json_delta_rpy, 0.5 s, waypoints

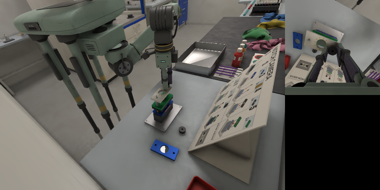R 521 -77 170, 0 0 -100, -24 97 0, 26. Base. Camera 722 -530 532, -46 62 -64, 86 48 -16

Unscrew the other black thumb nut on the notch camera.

{"arm": {"position": {"x": 0.1, "y": 0.5, "z": 0.1}, "rotation": {"roll": 0.1, "pitch": -0.1, "yaw": 69.0}, "grip": 0.19}, "base": {"forward": -0.1, "left": 0.0, "turn_left": 0.0}}
